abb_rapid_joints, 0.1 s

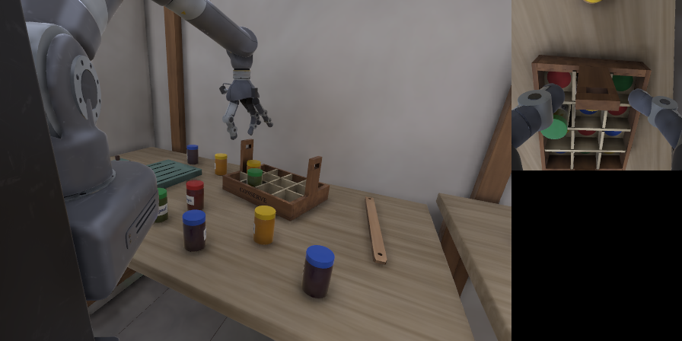R joints -9 50 -50 77 16 79 -22, 678 -242 196, 4 -5 -100, 71 -70 6, 63, tips 0 -44 176, 30 123 158, 0 42 178, -30 123 158. Torso joints 760. Base. Camera -227 -222 364, 94 -8 -33, -7 -100 5
MoveAbsJ [-8.6,50.1,-50.1,77.0,16.1,78.9,-21.5], vmax, fine, tool0;
g_MoveTo 63.4;
Set_thumb [0.0,-44.2,175.7];
Set_index [30.3,123.5,157.6];
Set_middle [0.0,42.5,178.1];
Set_ring [-30.3,123.2,158.4];
Set_torso [760.3];
Set_base [0.0,0.0,0.0];

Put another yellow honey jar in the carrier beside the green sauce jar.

MoveAbsJ [-10.1,53.6,-48.8,73.0,17.2,79.0,-17.3], vmax, fine, tool0;
g_MoveTo 64.3;
Set_thumb [0.0,-45.5,175.7];
Set_index [30.3,124.0,157.0];
Set_middle [0.0,42.8,178.2];
Set_ring [-30.3,124.2,156.4];
